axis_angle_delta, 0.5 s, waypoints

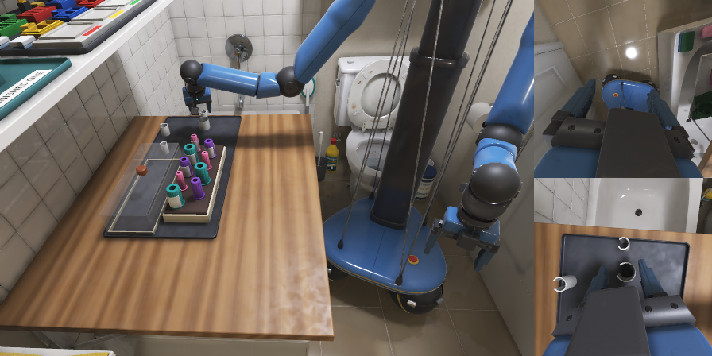R 225 -764 85, -39 -31 -87, -63 77 0, 54. L 510 150 55, 0 0 -100, 0 -100 0, 94. Camera 1078 -10 683, -66 -37 -66, -46 89 -4

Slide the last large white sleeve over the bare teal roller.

right position: 0.0 0.2 -4.1; gripper: 3.8
left position: 0.0 0.0 0.0; rotation: -0.22 0.08 0.97 0.1
